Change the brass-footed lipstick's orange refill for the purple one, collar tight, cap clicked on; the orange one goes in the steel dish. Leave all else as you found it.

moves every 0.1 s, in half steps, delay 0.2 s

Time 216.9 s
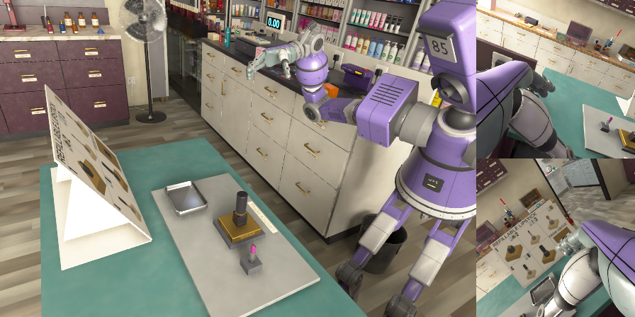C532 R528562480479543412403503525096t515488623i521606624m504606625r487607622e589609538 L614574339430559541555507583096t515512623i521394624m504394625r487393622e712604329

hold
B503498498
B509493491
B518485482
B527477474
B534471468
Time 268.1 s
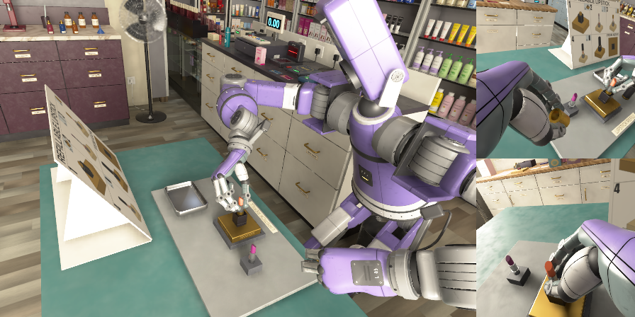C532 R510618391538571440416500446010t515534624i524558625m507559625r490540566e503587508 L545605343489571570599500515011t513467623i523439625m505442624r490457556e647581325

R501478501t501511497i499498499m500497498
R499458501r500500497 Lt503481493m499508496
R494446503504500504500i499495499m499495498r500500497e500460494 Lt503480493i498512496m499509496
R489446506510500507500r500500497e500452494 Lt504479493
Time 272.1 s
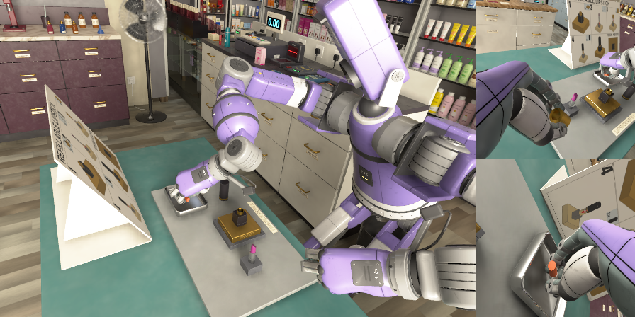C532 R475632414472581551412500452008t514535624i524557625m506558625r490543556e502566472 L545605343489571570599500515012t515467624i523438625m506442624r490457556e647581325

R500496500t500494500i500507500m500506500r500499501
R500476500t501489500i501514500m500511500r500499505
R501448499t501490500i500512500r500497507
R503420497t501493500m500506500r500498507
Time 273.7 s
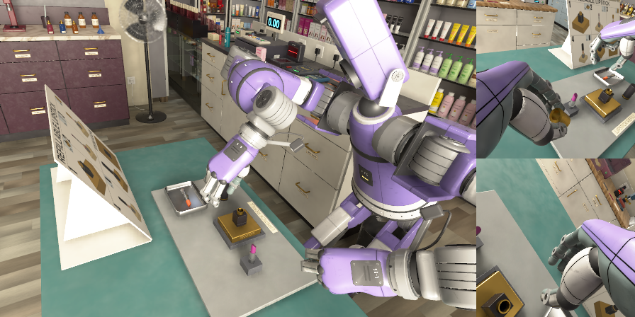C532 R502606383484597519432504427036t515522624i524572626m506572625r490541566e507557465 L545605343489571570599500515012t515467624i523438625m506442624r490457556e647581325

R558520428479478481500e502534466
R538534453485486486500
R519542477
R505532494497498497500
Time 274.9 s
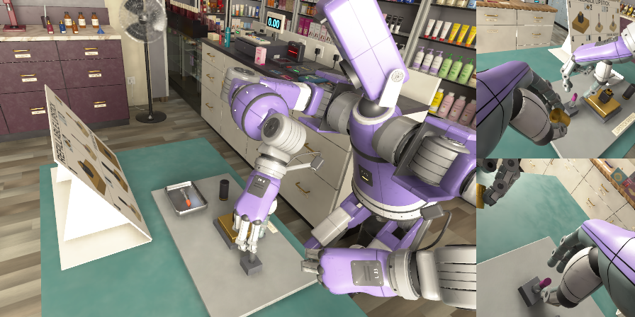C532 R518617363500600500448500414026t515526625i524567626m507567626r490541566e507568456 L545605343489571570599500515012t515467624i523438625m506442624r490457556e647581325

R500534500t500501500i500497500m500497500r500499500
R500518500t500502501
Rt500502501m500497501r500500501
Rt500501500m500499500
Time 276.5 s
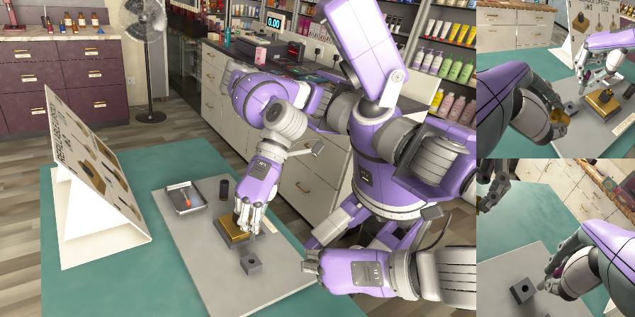C532 R517608367497600495448494415005t515536624i524555625m506556625r490541558e506563463 L545605343489571570599500515012t515467624i523438625m506442624r490457556e647581325

R478502591t501506499i499497499m500498499r500500501
R485514563t501507499m499497499r500500499e494508565
R493522531t501506499
R498518511t501504499m500498499
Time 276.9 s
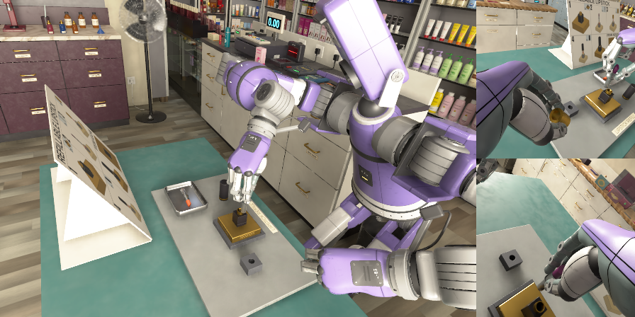C532 R512605387496600494448493415005t515536624i524556626m507557625r490542559e502564482 L545605343489571570599500515012t515467624i523438625m506442624r490457556e647581325

Rt500502499i500497499
Ri500498499m500499499r500500501
Rt500501500r500499502
Ri499499500r500499503
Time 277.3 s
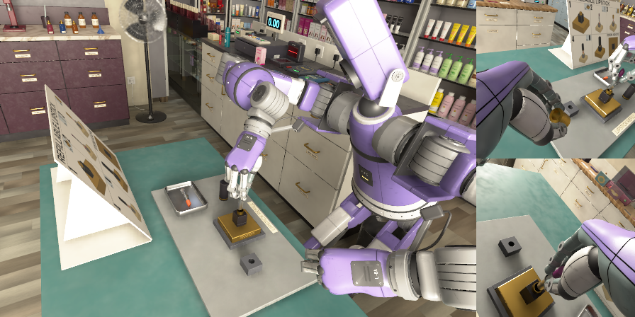C532 R511609391497600495448494415005t515536624i524556625m506556625r490542558e502565487 L545605343489571570599500515012t515467624i523438625m506442624r490457556e647581325

R499502499500500494500t500504499i499498500
R497504500498500490500 Lt502480493m500508497
R497506500497500492500t500503499i500498499
R500506500t500502499m500499500
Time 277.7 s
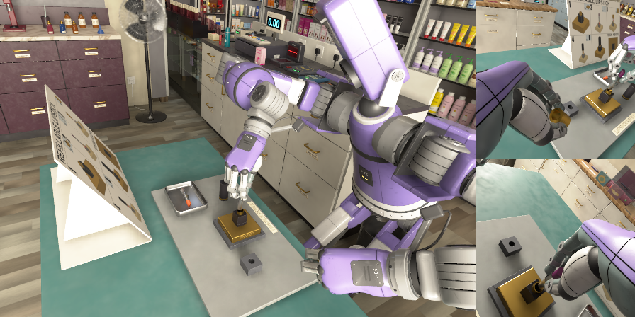C532 R511609391497600495448494415006t515535625i524556625m506556625r490541561e502565487 L545605343489571570599500515012t515467624i523438625m506442624r490457556e647581325

R500506500t500501499i500499499
R500506500r500500501
R500504500t501505499i499498500
Rt501509498i499496499m500497499r500500499 Lt502481493m500507496
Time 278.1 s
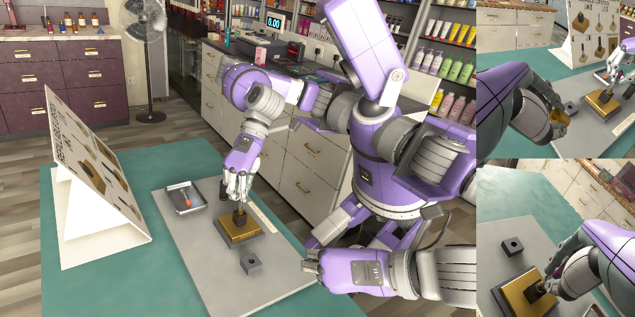C532 R511610391502600493448495415006t515535624i524555625m506557625r490541561e501567488 L545605343489571570599500515012t514467624i523438625m506442625r490457556e647581325

Rt501511497i499494498m500496498r500500497
Rt501508498i499495498
R500502500t501504499i499497499m500498499r500501497
R500514500499500501500t501503499
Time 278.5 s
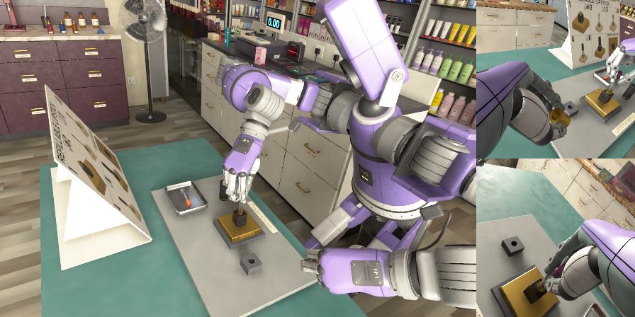C532 R511611391502600494448495415004t515537624i524555625m506556625r490541561e501567488 L545605343489571570599500515012t514467624i523438625m506442624r490457556e647581325

R500526500t501502499i499498499m500499500r500501500
R500530500500500503500r500500502
R501528501499500504500t500502499i500498499r500499503
R501518501t500504499
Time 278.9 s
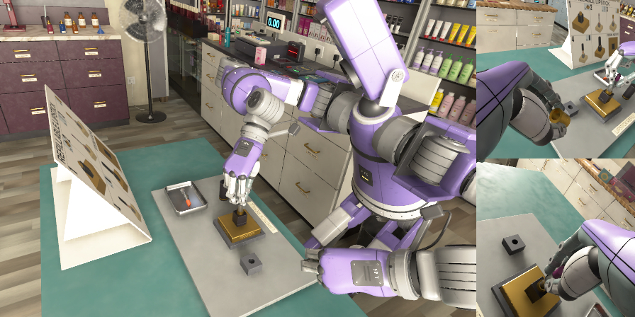C532 R511613391501600493448494415005t515536624i524555625m506556625r490542558e501569488 L545605343489571570599500515012t514467624i523438625m506442624r490457556e647581325

R500506500t501507498i499496499m500498499r500500499
Rt501508498m500497499r500501498
Rr500501497 Lt504480493m500508497
Rt500505499i499497499m500498499
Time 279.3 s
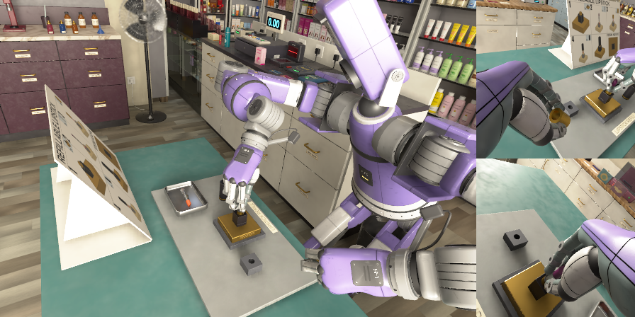C532 R511617391499600492448493415005t515536624i524555625m506556625r490541560e500571488 L545605343489571570599500515012t514467624i523438625m506442624r490457556e647581325

Rt500502500i500499500m500499500r500500501
Rt500499500i500501500m500501500r500499502
Rt500498500i500501500m500502500
Ri500502500m500502500 Lt502481493
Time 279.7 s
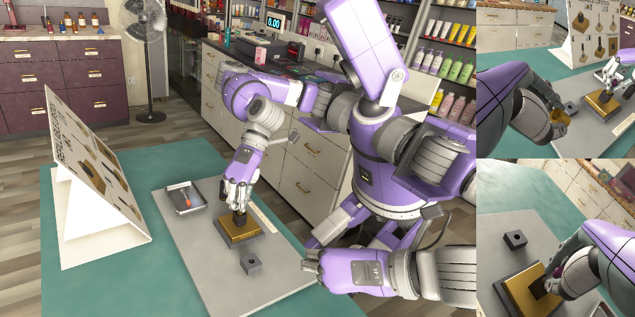C532 R511617391499600492448493415005t515536624i524556626m506556625r490542558e500571488 L545605343489571570599500515012t515467624i523438625m507442625r490457556e647581325

Rt500497500i500503500m500503500
R500498500t500494500i500507500m500506500r500500501
R500478500t500489500i500513500m500511500r500499503
R499456501t500486500i500515500m500515500r500499505e506472503 L497498503499498499500
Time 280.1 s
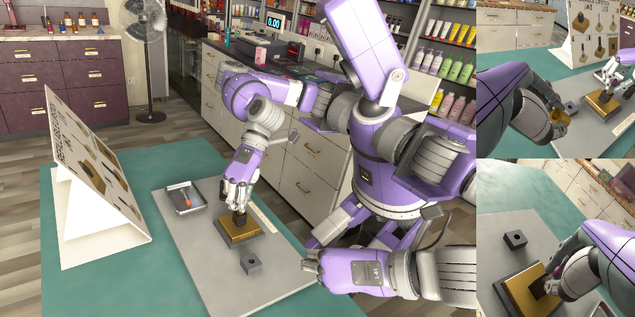C532 R511617391499600492448493415010t515534624i524558626m506559625r490541560e500571488 L545605343489571570599500515012t515467624i523438625m507442625r490457556e647581325

R496442507498502496500t500490500i500511500e508466512 L489494520491480492500
R492440520495504493500r500500503 L479488538484460485500
R485458540491506486500 L471482552477446481500m499508496
R477486558486508479500r500500501 L467482556474442481500t503478491i498513495m499509495
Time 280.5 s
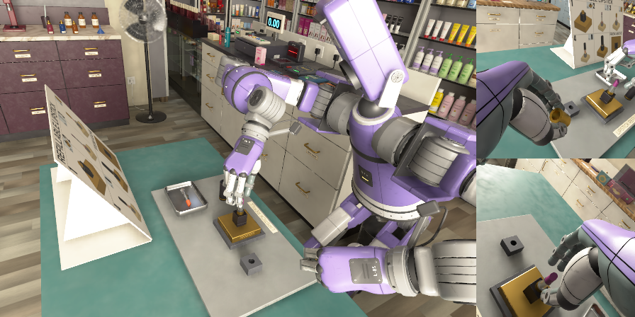C532 R511610391500600492448493415039t515520624i524573626m506574625r490540564e501567489 L544605344488573568598498520012t515467624i523438625m507442625r490457556e647581325

R469500569482510475500 L463480558472438480500t504474489i498515494m499511494
R465502582479512470500 L457478564472430477500t504473489i498516494m499512494
R462504591477512465500 L453478568471424476500t504472488i498517494
R461506595477514465500e550538620 L449484570475420474500m500512494
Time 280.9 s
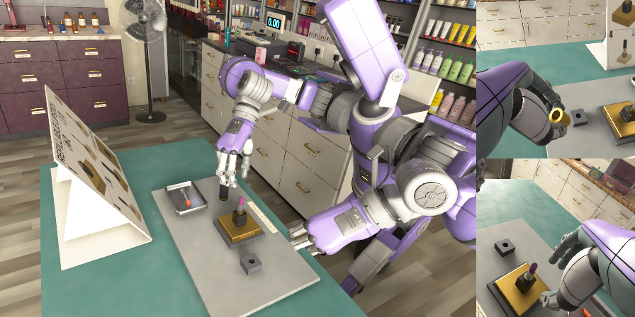C532 R507604402512598483442493419042t515518624i524575626m506576625r490540566e503570504 L538602355476586546581492558011t515467623i523438625m506443624r490457556e640576324

R460506596476514464500e561532611 L448490571479418472500t504474489m500510495
R460504596476514464500e566526599 L448496574486414471500t503477490i496517493m500507496
R460504596476514464500 L448502577492412471500t505484494i496516494m501495503e325432630
R468504582479512470500 L449508576496408472500t506488496i496515495m501498501e359434650
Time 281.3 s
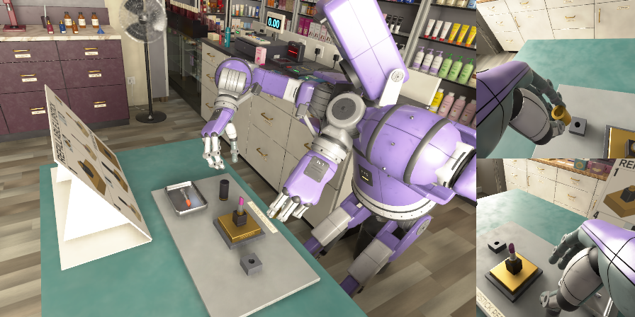C532 R500605421533587464433495426042t515518624i524575626m506576625r490540566e513579529 L527599368475596515536494593003t513462622i526435626m505452620r490457556e601556330

R477504560485510478500 L449512573499408475500t506490497i496514495e385458650
R488502530491506489500 L456510560501422479500t505491497e414486628
L464512548502436483500m500497502e435502606
R500500500 L474518531502458489500i497518494e459510568
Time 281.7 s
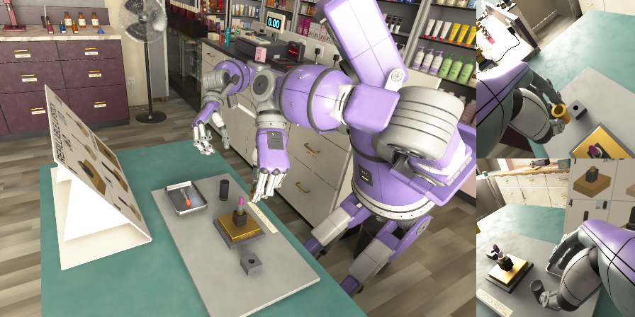C532 R494605437546572448426499433042t515518624i524575626m506576625r490540566e526582543 L517600383490600500471497596004t515462622i525434626m506452620r490457556e570543359

L487526518501478496500t502489496i498520493m500497502
L493520507501490499500
hold
hold
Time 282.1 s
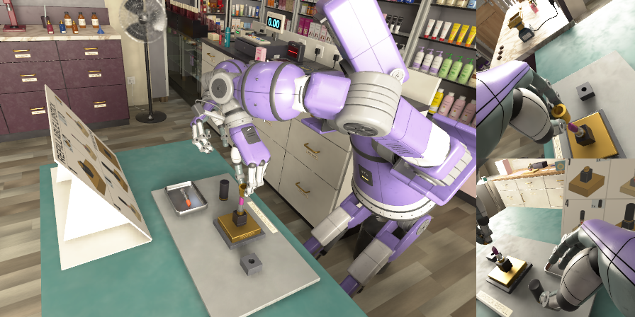C532 R493605439547571447425499434042t515518624i524575626m506576625r490540566e527582544 L512604391500600499440500580005t516463623i524434626m506452620r490457556e560545375

hold
L503508506489500509500e499504499
L503518511478500518500e497502506
L502526513477500516500t504489496i496518494m500498500e503478532
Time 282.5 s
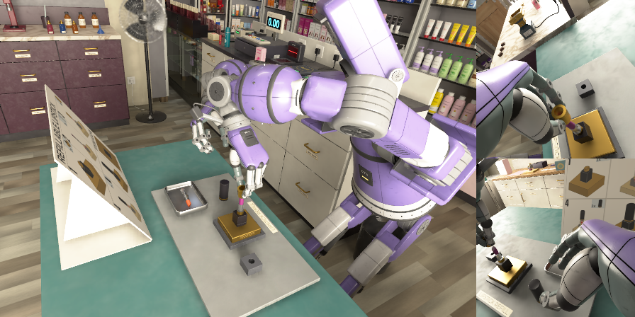C532 R493605439547571447425499434042t515518624i524575626m506576625r490540566e527582544 L512605391500600500439500579004t515463623i525435626m506452620r490457556e559546376

L502530510483500512500e509456558
L503532503490500507500e508464551
L501530499t505487495i496519493m500499501e501488528
L500524497t505485495e498498514
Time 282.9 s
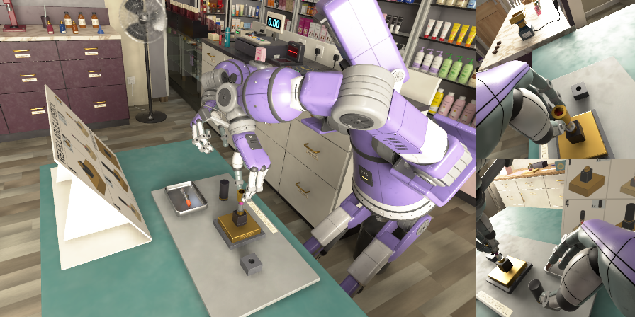C532 R493605438547571447425499434042t515518624i524575626m506576625r490540566e527583544 L512610393489598486439505579005t515463623i525435626m505452619r490457556e559542382

L500518500m500499501e497500509
L501510501t504484494i497520493m500499501
hold
Lt504485494i498519493
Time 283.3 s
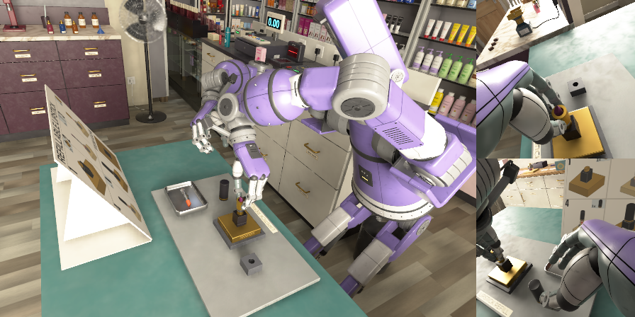C532 R493605438547571447425499434042t515518624i524575626m506576625r490540566e527583544 L512615392488598484439505579005t515464623i523435626m505453619r490457556e560540386

Lt504486495i498518494m500498501
hold
L500506500499500501500t504487496e505490515
L501512499496500504500t504488496e505482532
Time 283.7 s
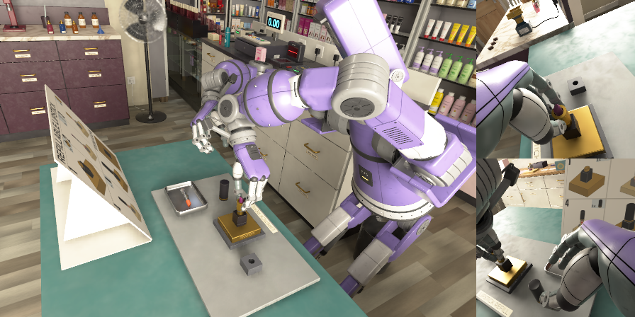C532 R493605438547571447425499434042t515518624i524575626m506576625r490540566e527583544 L512616392488598484439505579004t515464623i524435626m505453619r490457556e559541386

L501512499495500506500e509480538
L501512499496508504500e510482528
L505510494497546503500e519482474
L508506491500588500500e529490404
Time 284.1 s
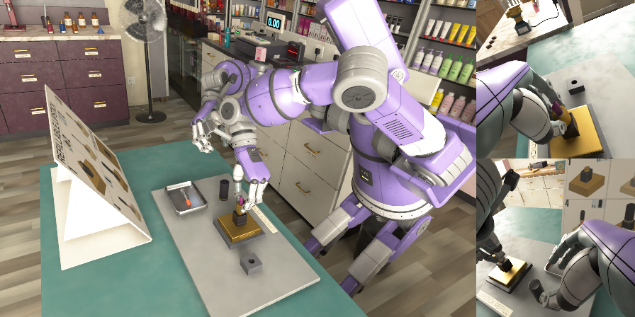C532 R493605439547571447425499434042t515518624i524575626m506576625r490540566e527582544 L512618392485597482439505579005t515464623i524436626m505453619r490457556e560538391

L507504490501610499500e534514357
L504506490503614500500t503485495e541542341
L501506490501616501500e552568332
L498504490501614501500e566588338
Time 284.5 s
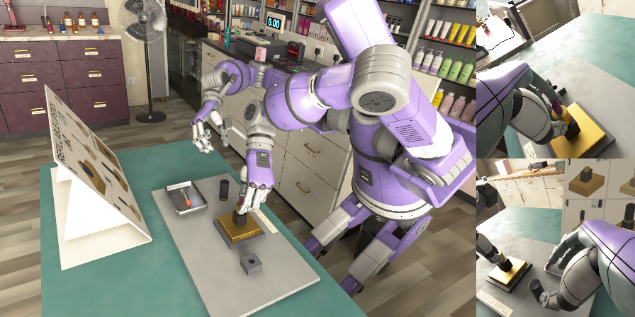C532 R494605439546571447425499434042t515518624i524575626m506576625r490540566e527583544 L513618391478597491486506599006t516465623i524436626m505452619r490457556e566536377

L497504489501612501500i497518493m501500500e585580361
L495504490501614501500e601558391
L494504492500612500500e599544417
L494504495500604500500e579534445
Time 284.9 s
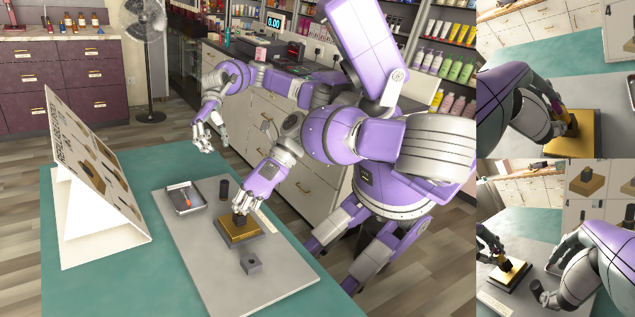C532 R494605438546571447425499434042t515518624i524575626m506576625r490540566e527582544 L513619390478597511562505578006t516465623i524436626m505452619r490457556e579551344

L494504497501590501500e554526465
L496504499501578501500
L494504500501570501500
L494504500500570500500e494550486
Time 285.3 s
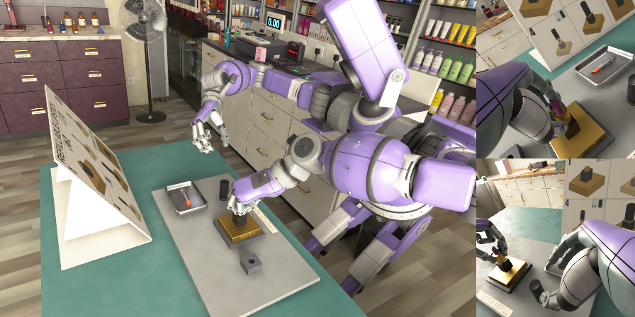C532 R493605438547571447425499434042t515518624i524575626m506576625r490540566e527583544 L512619389492597523599504515006t517465623i524436626m506453619r490457556e595557332

L493504502500572500500e482582484
L493504502500574500500t501485495e467594491
L494504503501578501500e448590509
L493504505501596499500
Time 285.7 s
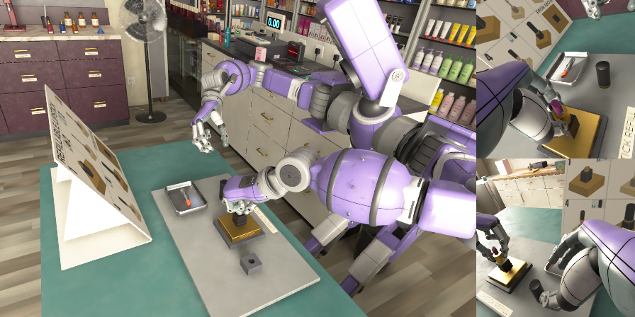C532 R493605438546571447425499434042t515518624i524575626m506576625r490540566e527582544 L511619388504597524594505465006t517465623i524436625m506453619r490457556e595567329

L495504506501608499500
L495504509503614500500
L496504510500616500500
L499504510500618500500e388490612
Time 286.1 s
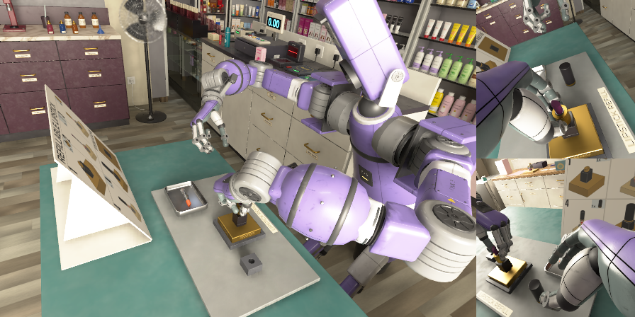C532 R493605438546571447425499434042t515518624i524575626m506576625r490540566e527583544 L510619389518597516553505415006t516465623i524436625m506453619r490457556e580581335

L502504510500606500500e409480610
L502504507499584499500
L504504504499560499500e460488567
L504504504499550499500e472468556
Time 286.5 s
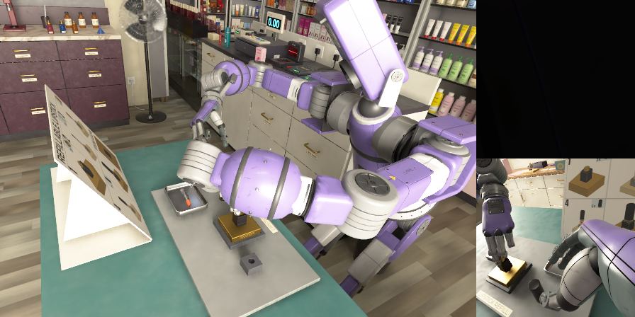C532 R493605439547571447425499434042t515518624i524575626m506576625r490540566e527582544 L509619390524597501483506402006t516465623i524436625m506453619r490457556e559581356

L504504504499548499500e475446559
Re499500499 L503502500500540500500e482444557
L501502499500522500500
hold
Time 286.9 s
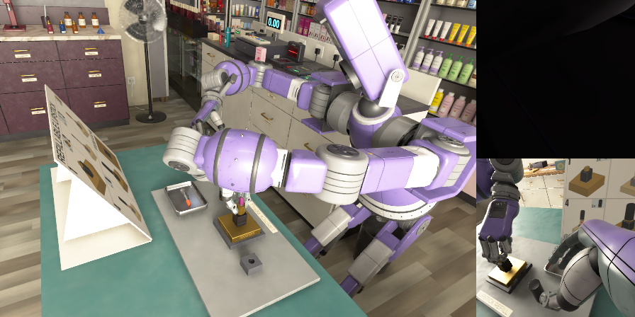C532 R493605438547571447425499434042t515518624i524575626m506576625r490540566e527583544 L509619391522597489439505421006t516466624i524437625m506453618r490457556e552574369

Lt501485495i497516494m500499501
hold
R501506496501502499500t500499500i500501500m500501500 Lt500491497i498510497
R502522486501508499500 Lt500498500i500502500m500499500
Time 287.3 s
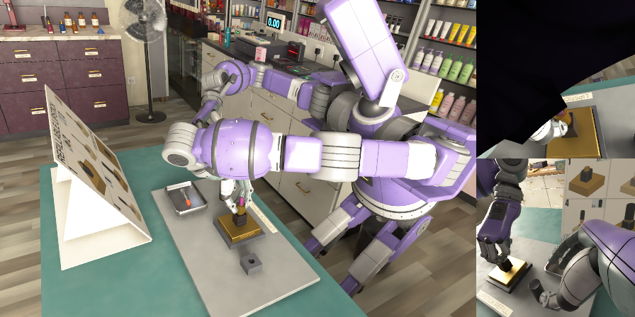C532 R494605439547571447425499434042t515518624i524575626m506576625r490540566e527583544 L509619391521597487432505427006t516466624i524437625m506453619r490457556e551570374

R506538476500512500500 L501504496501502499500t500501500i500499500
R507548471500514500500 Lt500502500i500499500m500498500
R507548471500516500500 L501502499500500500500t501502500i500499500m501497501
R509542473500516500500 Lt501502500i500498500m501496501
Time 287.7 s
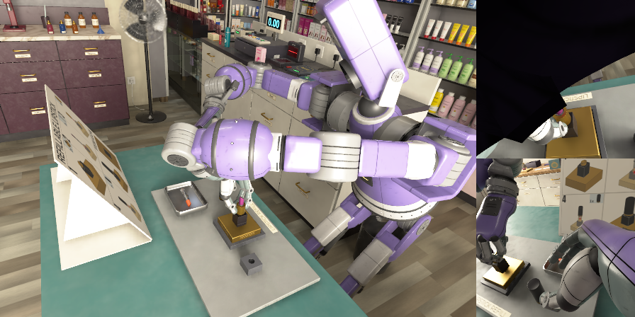C532 R494610435544571444421500438044t514518624i524576626m506577625r490540566e526583544 L509619391521597488432506427008t515467624i524435626m506453618r490457556e551570374

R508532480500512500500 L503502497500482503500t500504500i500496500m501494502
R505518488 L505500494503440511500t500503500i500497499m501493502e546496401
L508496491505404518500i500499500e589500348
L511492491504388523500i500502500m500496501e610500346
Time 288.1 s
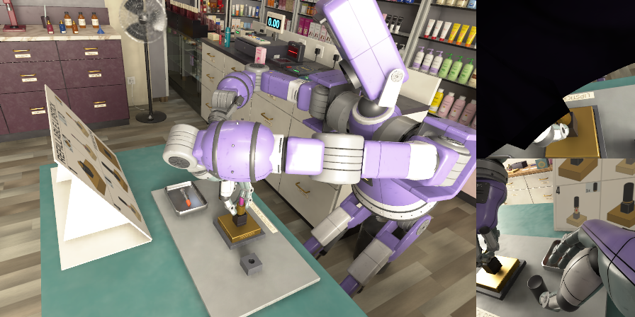C532 R495618430538570440416500446044t514518624i524576626m506577625r490540566e525585542 L509620392521597489439504421015t516470624i524432626m506449619r490457556e551570372

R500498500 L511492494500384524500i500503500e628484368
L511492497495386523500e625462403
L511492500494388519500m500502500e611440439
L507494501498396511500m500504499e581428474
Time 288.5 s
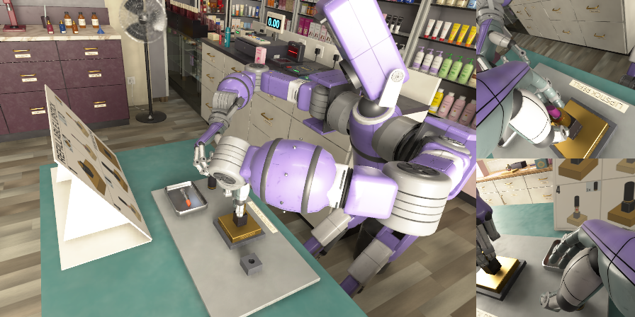C532 R495618430538571440416500446044t514518624i524576626m506577625r490540566e524585542 L510619391507600500514499401019t516472624i524433625m507443621r490457556e572568343

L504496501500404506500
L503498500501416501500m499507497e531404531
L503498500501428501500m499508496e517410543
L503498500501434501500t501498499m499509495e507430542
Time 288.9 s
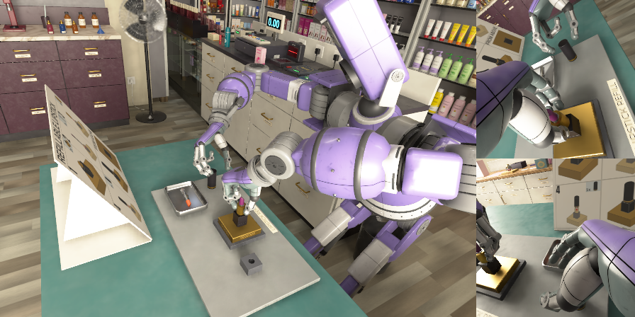C532 R495618430538571440416500446044t514518624i524576626m506577625r490540566e524585542 L511618391500600499576499435020t516473624i524434625m507441622r490457556e589554336

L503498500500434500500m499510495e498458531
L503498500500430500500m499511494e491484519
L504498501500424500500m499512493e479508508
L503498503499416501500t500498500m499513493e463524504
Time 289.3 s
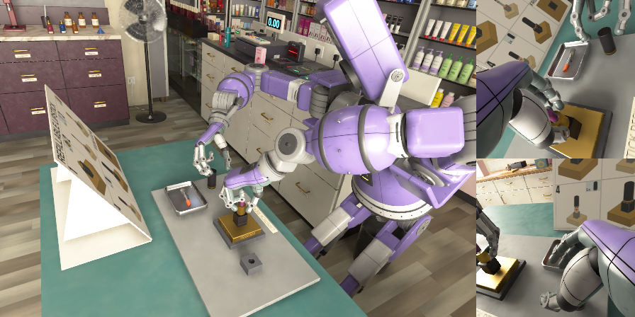C532 R495619430538571440416500446044t514518624i524576626m506577625r490540566e524585542 L511618391501600500598499478020t516472624i524434625m507442622r490457556e590539344

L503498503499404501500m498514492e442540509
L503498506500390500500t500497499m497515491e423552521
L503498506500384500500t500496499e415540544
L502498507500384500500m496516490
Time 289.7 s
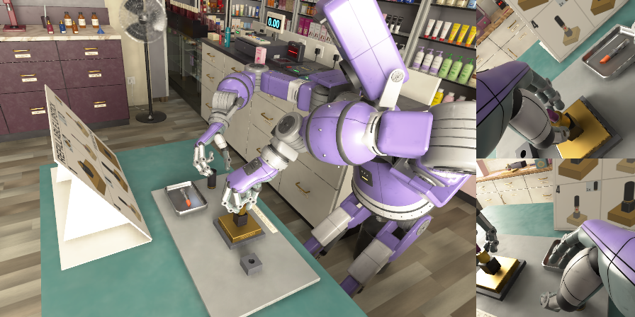C532 R495619430538571440416500446044t514518624i524576626m506577625r490540566e524585542 L511618390500600500591500541020t516473624i524434625m509442622r490457556e583544346

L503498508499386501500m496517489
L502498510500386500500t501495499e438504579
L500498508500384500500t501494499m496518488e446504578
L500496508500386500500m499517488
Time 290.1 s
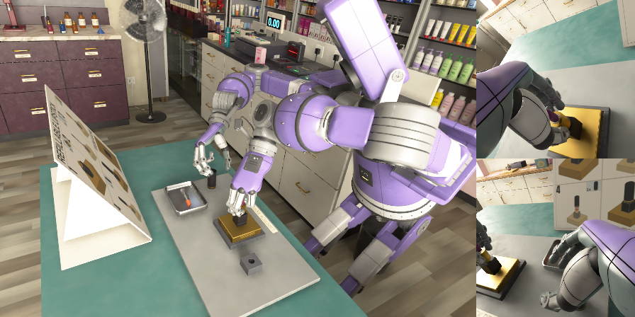C532 R495619430538571440416500446044t514518624i524576626m506577625r490540566e524585542 L511618390500600500531500595019t516473624i524434625m507443621r490457556e568549357

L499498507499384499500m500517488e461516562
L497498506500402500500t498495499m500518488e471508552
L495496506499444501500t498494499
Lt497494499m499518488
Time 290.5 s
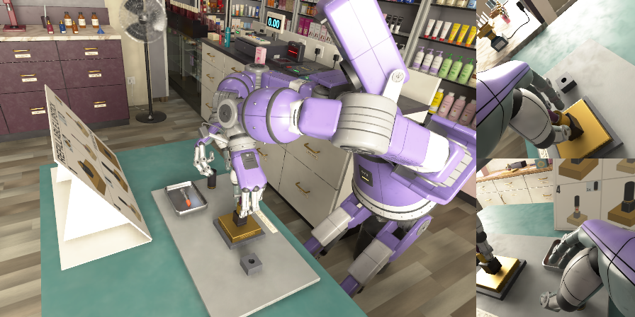C532 R495618430538571440416500446044t514518624i524576626m506577625r490540566e524585542 L512618390501600500452500587018t518473624i524434625m505445620r490457556e558552370

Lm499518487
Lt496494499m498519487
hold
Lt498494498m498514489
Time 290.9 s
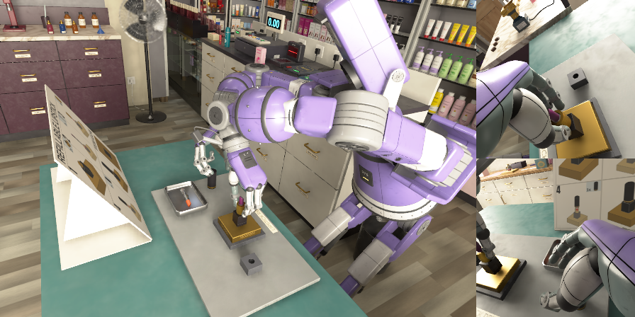C532 R496618430538571440416500446044t514518624i524576626m506577625r490540566e524585542 L512618390501600500439501579018t517473624i524434625m506446620r490457556e557552374

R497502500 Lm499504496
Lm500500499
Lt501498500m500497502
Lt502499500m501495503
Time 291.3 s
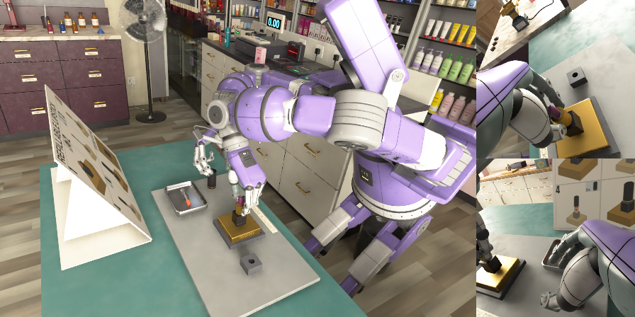C532 R495619430538571440416500446044t514518624i524576626m506577625r490540566e524585542 L512618391500600500439500580006t513469623i524434625m504461609r490457556e556552374

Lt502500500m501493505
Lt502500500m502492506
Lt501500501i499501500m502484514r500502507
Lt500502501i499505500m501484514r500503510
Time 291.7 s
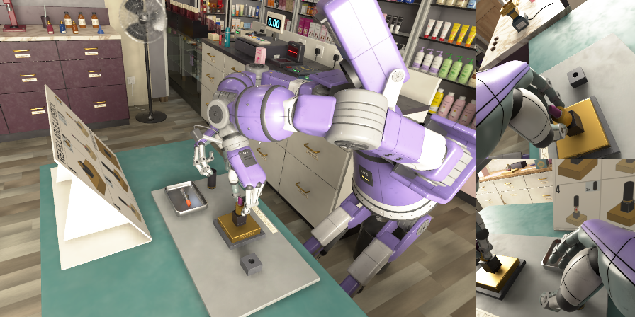C532 R495619430538571440416500446044t514518624i524576626m506577625r490540566e524585542 L512618391500600500439500580007t515469623i524434625m505459610r490457556e556552374

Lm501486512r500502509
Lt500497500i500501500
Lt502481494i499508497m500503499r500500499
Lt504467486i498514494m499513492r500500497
